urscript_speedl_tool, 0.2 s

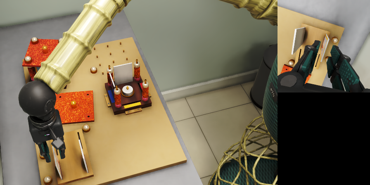R -242 925 571, 0 100 0, -95 0 -30, 28. Camera 1077, 0 76 65, 100 0 0

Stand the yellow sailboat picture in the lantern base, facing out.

speedl(in_tool([-0.001, 0.001, 0.056, 0.00, 0.00, 0.00]), a=5)
rq_move(191)
